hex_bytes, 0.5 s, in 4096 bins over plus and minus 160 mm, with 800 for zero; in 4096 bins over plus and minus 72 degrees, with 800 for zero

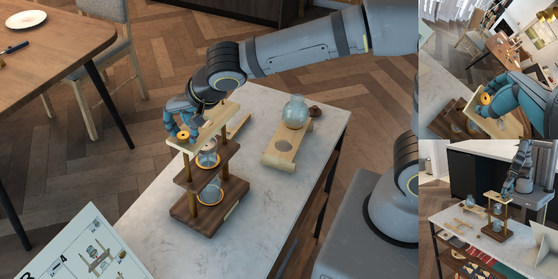R -82 535 581, 2 100 -1, -81 2 59, 33, tips 13 16 104, 18 62 106, 4 62 106. Base. Camera 843, -4 69 73, 100 5 0

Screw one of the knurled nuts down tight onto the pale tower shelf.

8037F77F18018022D596D800800800800800800800800800800800800
